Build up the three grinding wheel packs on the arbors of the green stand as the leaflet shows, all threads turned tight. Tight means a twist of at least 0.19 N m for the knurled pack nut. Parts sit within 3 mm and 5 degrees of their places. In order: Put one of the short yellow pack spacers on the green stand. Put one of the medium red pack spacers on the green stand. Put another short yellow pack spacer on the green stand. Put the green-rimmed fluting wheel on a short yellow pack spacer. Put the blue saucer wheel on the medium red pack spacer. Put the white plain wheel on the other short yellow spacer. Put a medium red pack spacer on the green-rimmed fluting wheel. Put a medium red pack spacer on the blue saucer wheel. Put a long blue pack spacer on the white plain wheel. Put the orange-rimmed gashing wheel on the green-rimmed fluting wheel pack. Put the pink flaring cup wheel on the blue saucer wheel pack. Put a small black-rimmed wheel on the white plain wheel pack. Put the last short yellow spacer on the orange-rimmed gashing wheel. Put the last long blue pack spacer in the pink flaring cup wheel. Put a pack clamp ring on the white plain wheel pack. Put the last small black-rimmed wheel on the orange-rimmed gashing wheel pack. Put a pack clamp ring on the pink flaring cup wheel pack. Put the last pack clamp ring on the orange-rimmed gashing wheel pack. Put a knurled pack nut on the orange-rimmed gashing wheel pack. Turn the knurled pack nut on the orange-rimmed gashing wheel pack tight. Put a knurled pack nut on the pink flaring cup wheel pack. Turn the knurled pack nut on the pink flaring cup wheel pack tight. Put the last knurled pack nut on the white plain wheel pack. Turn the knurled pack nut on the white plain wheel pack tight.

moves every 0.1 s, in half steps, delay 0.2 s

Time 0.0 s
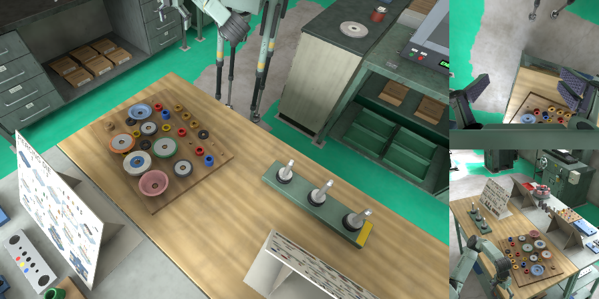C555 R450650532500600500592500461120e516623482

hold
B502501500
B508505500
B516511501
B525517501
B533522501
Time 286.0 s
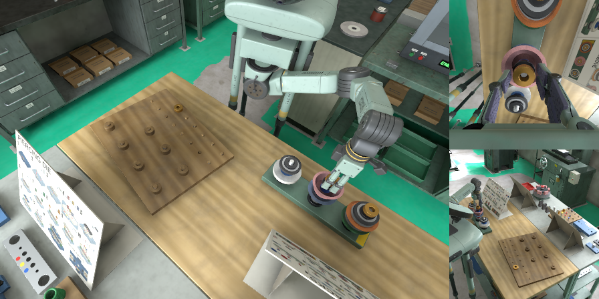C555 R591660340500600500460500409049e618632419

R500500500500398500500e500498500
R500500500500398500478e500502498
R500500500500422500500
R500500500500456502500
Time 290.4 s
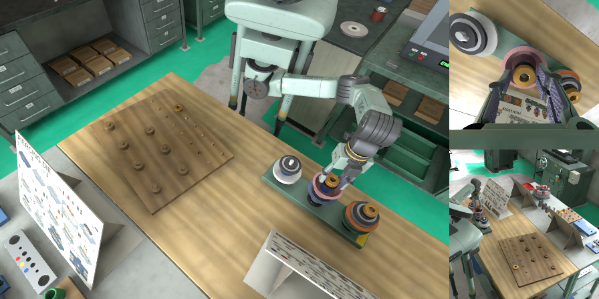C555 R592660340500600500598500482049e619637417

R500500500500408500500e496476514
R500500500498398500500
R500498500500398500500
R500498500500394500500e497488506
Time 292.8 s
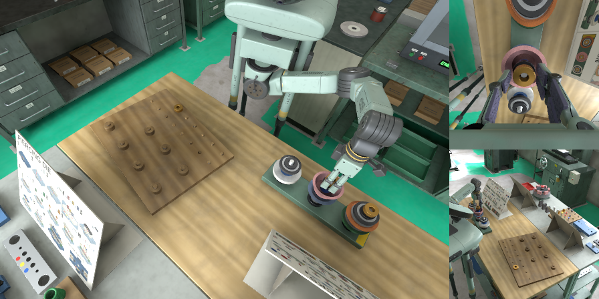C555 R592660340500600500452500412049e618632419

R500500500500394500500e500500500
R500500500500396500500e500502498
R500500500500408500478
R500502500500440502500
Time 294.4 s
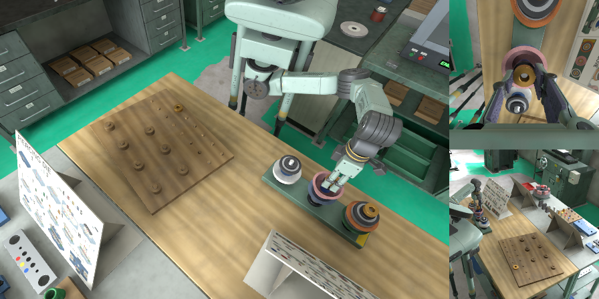C555 R592660340500600500433500426038e618634419

R498500500500608500500e498494500
R498500500500608500500e498494502
R498500500500608500500
R498500500500608500500e500498500
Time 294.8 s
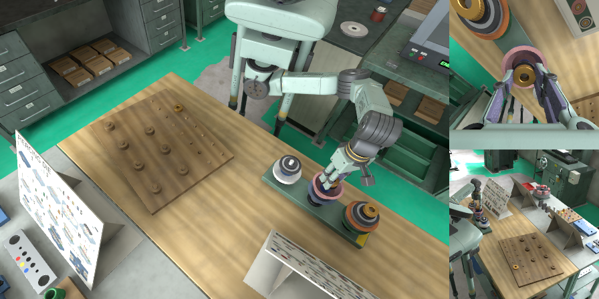C555 R592660340500600500401500487038e618633419

R498500500500606500500
R498500500500604500500e500504498
R498500500500608500500e498494502
R498500500500608500500
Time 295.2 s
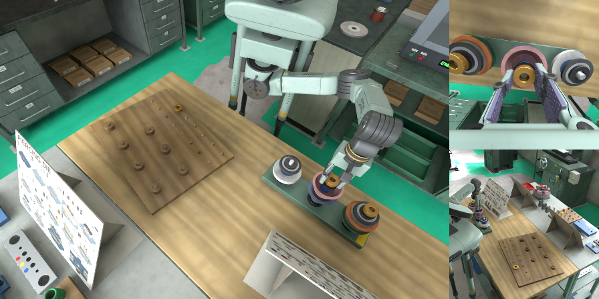C555 R592660339500600500421500561038e618634419

R498500500500606500500e500500500
R498500500500606500500e498494504
R498500500500608500500
R498500500500606500500e500498502
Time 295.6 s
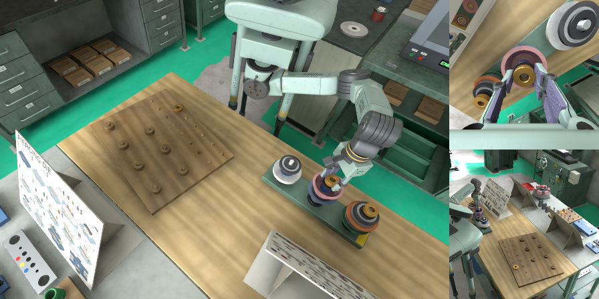C555 R592660339500600500490500599038e618634419

R500500500500608500500
R500500500500606500500e502504498
R500500500500602500500e499492506
R500500500500588500500
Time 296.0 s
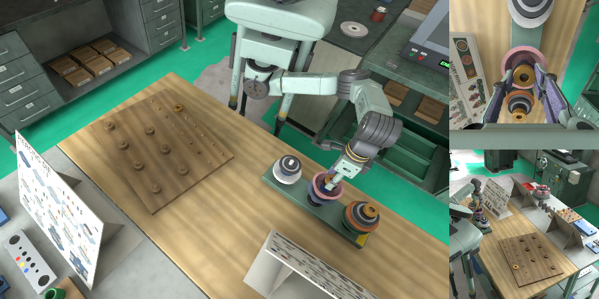C555 R592660339500600500564500577038e618634419

R500500500500570500500
R500500500500556500500
R500500500500538500500
R500500500500520500500
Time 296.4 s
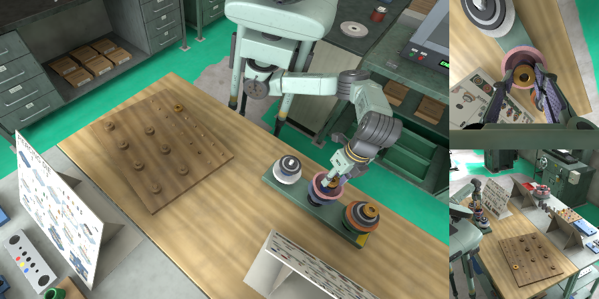C555 R592660339500600500596500527038e618634418

hold
hold
R500500500500502500514
hold
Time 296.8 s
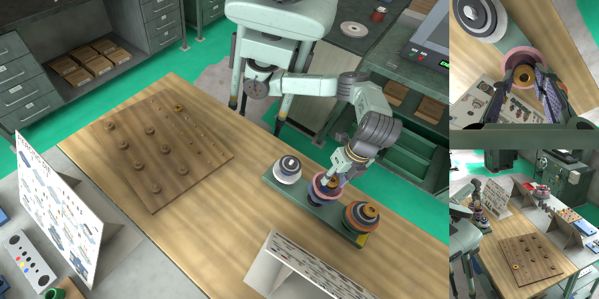C555 R592660339500600500599500515038e619635418

hold
hold
hold
hold
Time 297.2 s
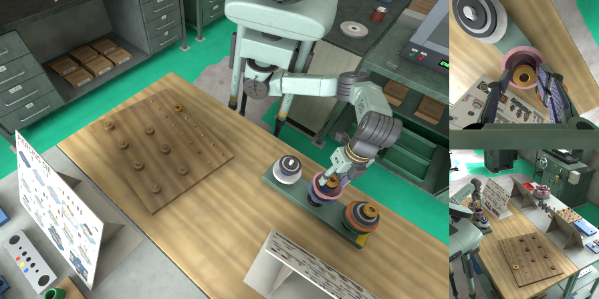C555 R592660339500600500599500514052e619635418

R498492502
R491472505
R476460515500498500504
R445468536500492500500
R423482551500482500500
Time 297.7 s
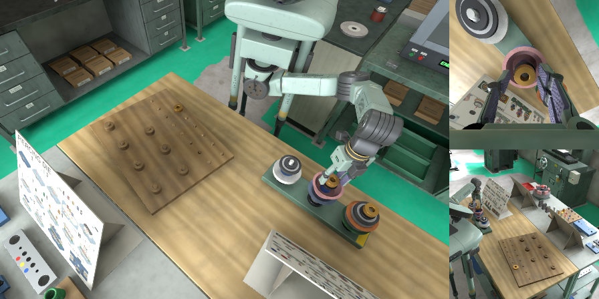C555 R591658340500600500599500514052e618634418

R412492558500474500500e503498508
R408498562502468500500e502500502
R408502560502466502500e498500496
R408500562502466502500e495500491
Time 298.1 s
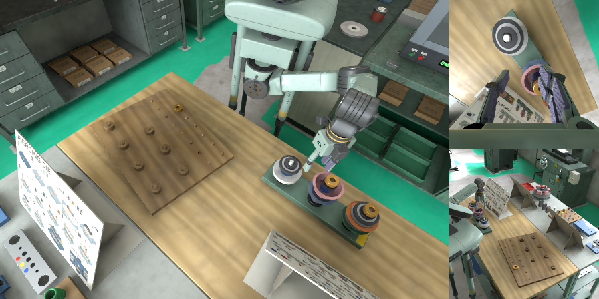C555 R576653350501600499597500526056e618631420

R408502564502466502500e490498487
R408506562502466502500e488496482
R408510564502466502500e485496476
R412512566502466500500e481496472
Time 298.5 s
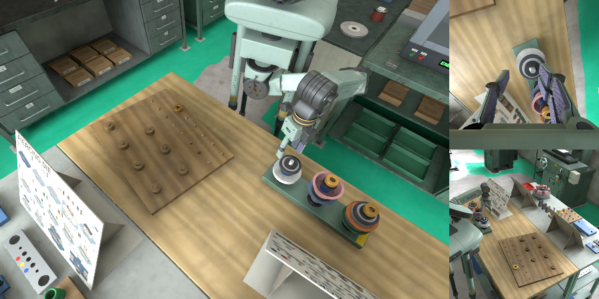C555 R557653363500600500587500549056e617630419

R411516568502466500500e478496469
R414520566500466502500e474492469
R415524568500466502500e470492466
R415528570502466502500e464492461
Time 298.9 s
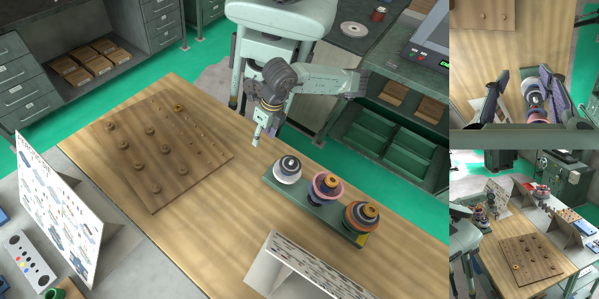C555 R535657379501600500570500572056e611628412

R415530570502466502500e459476471
R417528569502466502500e452478464
R417528571502466502500e440496443
R417530571502466502500e426510427
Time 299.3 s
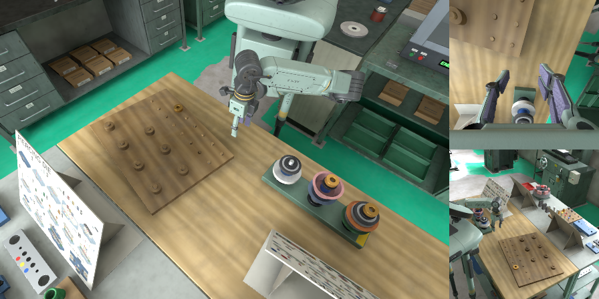C555 R519662392501600499552500585056e605625407

R417530569502466502500e414512425
R417530571502464502500e400510430
R417530569500466502500e391510437
R415530570500466502500e378512441
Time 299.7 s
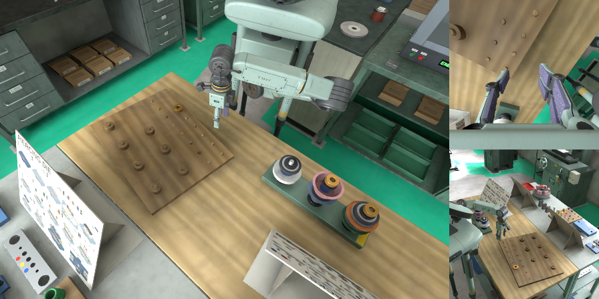C555 R502668407501600500528500596056e589624393

R417530571502466502500e371516450
R417530571502466502500e364522458
R417528569502466502500e361528469
R417528569502466502500e359534481
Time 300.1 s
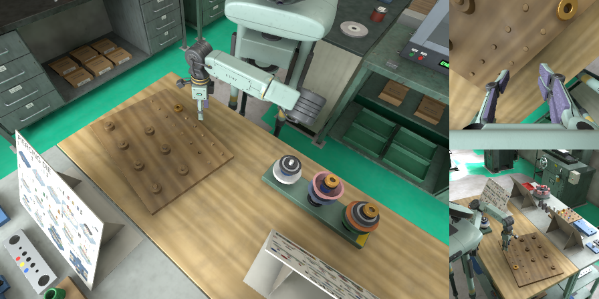C555 R484674423501600500503500600056e563626381

R421528567500466502500e367526498
R428526562500468502500e386520509
R446520548500476502500e420508513
R462514532502484502500
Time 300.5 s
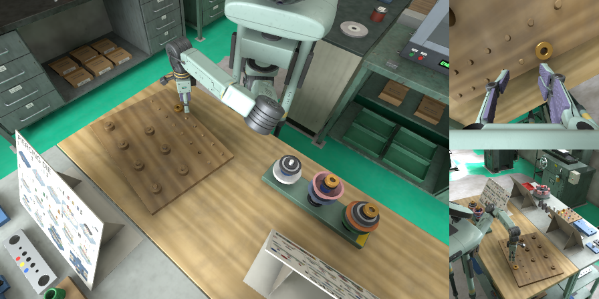C555 R467681437501600500478500597056e533631378

R478506515502492502500
R491504507
R496502503
hold
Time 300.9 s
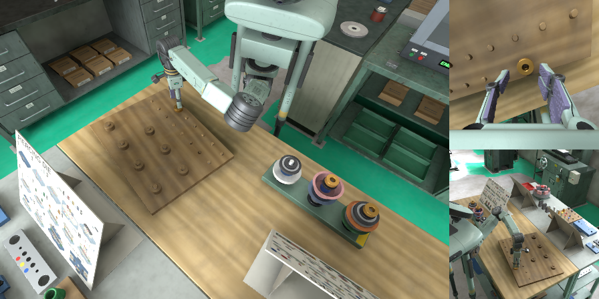C555 R458684445500600500465500594056e521632380

hold
hold
R500514500
R500528500
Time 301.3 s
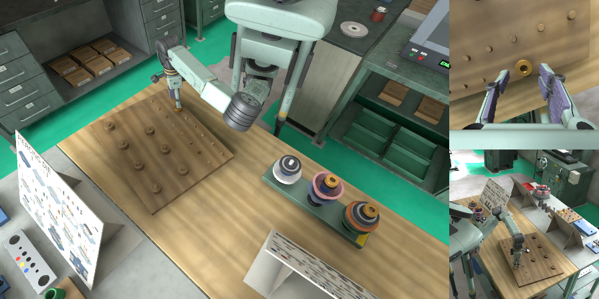C555 R458684445500600500465500594056e520632380

R498538500
R498542500
R500538500
R500528500
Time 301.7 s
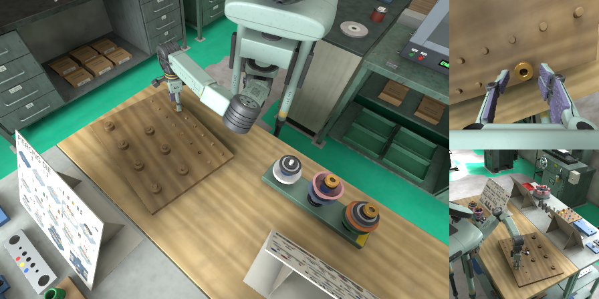C555 R457690445500600500465500594056e520634380

R500514500
hold
hold
R500500500500500500470
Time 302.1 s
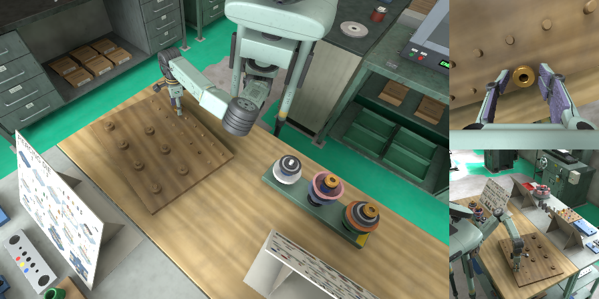C555 R457695445500600500465500594056e519636379

hold
hold
hold
hold
hold
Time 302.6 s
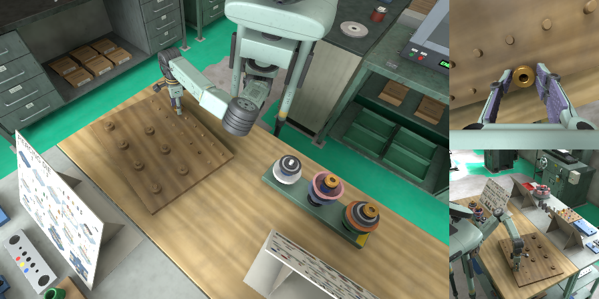C555 R457695445500600500465500594042e519636379

hold
hold
hold
hold
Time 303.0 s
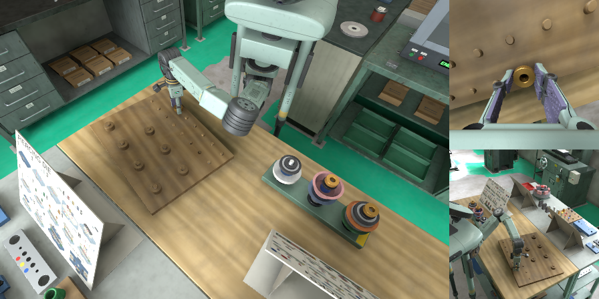C555 R457695445500600500465500594039e519636379

R500480500
R500456500500498500500e502490504
R502434498500492500500e496504500
R509422493500484500500e502498500
R529428473500474500500e537484496
